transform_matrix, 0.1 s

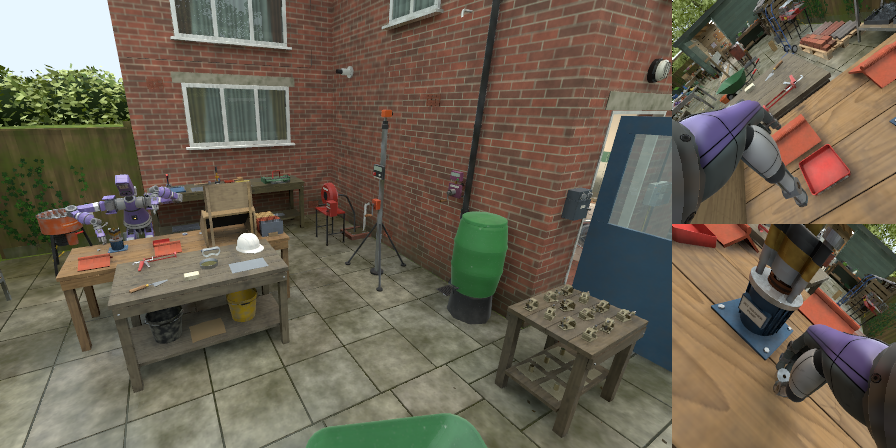R 427 -238 811, 0 0 -100, 95 30 0, 18, tips 14 30 124, 23 62 124, 7 65 125, -10 43 56. L 499 253 1098, 0 0 -100, -100 0 0, 72, tips 15 12 123, 15 -106 124, 6 -44 74, -10 -40 66. Base. Camera 4046 599 2097, -86 39 -34, 41 91 1
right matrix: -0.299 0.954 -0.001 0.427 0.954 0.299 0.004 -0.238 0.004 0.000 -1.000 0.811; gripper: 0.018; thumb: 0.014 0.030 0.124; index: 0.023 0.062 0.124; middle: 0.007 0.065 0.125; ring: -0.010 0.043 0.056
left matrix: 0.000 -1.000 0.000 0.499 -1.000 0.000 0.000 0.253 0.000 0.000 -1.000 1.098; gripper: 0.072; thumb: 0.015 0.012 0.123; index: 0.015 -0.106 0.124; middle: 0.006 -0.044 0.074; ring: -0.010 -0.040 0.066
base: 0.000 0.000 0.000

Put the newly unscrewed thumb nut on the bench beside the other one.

right matrix: -0.124 0.992 0.007 0.426 0.992 0.124 -0.001 -0.241 -0.002 0.007 -1.000 0.787; gripper: 0.003; thumb: 0.015 0.045 0.120; index: 0.022 0.056 0.123; middle: 0.006 0.055 0.122
left matrix: 0.000 -1.000 0.000 0.499 -1.000 0.000 0.000 0.253 0.000 0.000 -1.000 1.097; index: 0.016 -0.106 0.124
